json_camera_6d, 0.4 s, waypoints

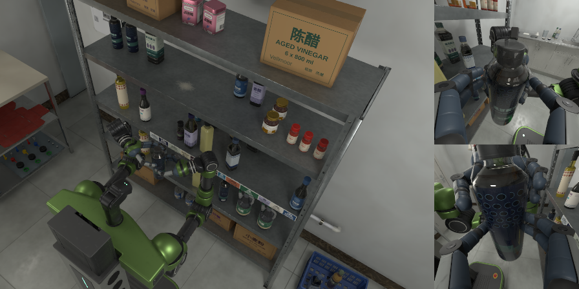R -265 93 1605, -91 -14 38, 37 -67 64, 53, tips 0 -36 145, 12 34 146, -12 34 146. L -275 57 1570, 92 37 12, -20 72 -67, 78, tips 0 48 146, 12 -47 146, -12 -48 147. Base. Camera 2442, 8 -67 -74
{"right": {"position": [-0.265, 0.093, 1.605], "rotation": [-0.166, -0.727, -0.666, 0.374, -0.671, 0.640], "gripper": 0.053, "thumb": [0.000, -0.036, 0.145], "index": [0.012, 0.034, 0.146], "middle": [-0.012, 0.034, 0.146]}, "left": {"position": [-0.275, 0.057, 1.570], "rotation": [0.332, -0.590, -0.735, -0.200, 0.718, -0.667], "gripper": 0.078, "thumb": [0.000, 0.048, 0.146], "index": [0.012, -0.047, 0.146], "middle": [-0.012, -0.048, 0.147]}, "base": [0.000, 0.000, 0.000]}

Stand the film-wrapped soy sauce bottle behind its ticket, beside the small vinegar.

{"right": {"position": [-0.265, 0.092, 1.604], "rotation": [-0.165, -0.727, -0.667, 0.374, -0.672, 0.640], "gripper": 0.038, "thumb": [0.000, -0.008, 0.139], "index": [0.012, 0.010, 0.139], "middle": [-0.012, 0.011, 0.140]}, "left": {"position": [-0.276, 0.057, 1.570], "rotation": [0.332, -0.591, -0.736, -0.200, 0.718, -0.667], "gripper": 0.065, "thumb": [0.000, 0.041, 0.146], "index": [0.012, -0.039, 0.146], "middle": [-0.012, -0.040, 0.147]}, "base": [0.000, 0.000, 0.000]}
